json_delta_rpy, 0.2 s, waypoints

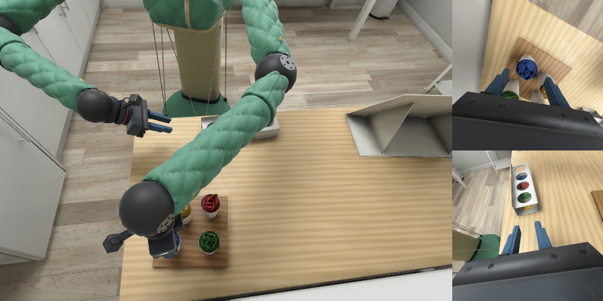R 712 128 103, -32 75 -57, 92 40 0, 30. L 1043 240 123, 0 0 -100, -89 -46 0, 71. Camera 1150 371 724, -53 -6 -85, -19 98 5

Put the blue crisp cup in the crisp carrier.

{"right": {"position": {"x": 0.0, "y": 0.0, "z": -0.1}}, "left": {"position": {"x": 1.5, "y": -0.7, "z": -14.0}}}
